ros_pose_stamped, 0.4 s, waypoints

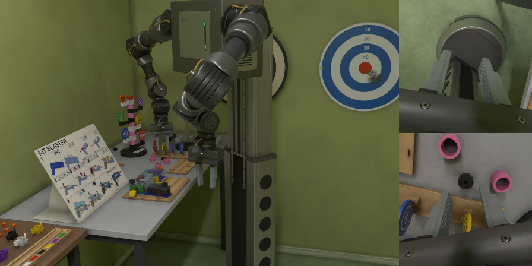R 6 -553 69, -1 1 -100, 94 -33 -1, 36. L 249 250 181, 0 0 -100, 42 -91 0, 37. Base. Camera 992 1447 716, -50 -83 -25, -85 52 -3
right_pose: {position: {x: 0.0064, y: -0.5527, z: 0.0691}, orientation: {x: -0.816, y: -0.578, z: -0.001, w: 0.005}}
right_gripper: {position: 0.0361}
left_pose: {position: {x: 0.2494, y: 0.2497, z: 0.1808}, orientation: {x: -0.976, y: -0.217, z: 0.001, w: 0.001}}
left_gripper: {position: 0.0375}
base: {forward: 0.0000, left: 0.0000, turn_left: 0.000}

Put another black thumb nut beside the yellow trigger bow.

right_pose: {position: {x: 0.0046, y: -0.5547, z: 0.0145}, orientation: {x: -0.816, y: -0.578, z: 0.000, w: -0.002}}
left_pose: {position: {x: 0.2495, y: 0.2499, z: 0.1807}, orientation: {x: -0.976, y: -0.216, z: 0.002, w: 0.002}}
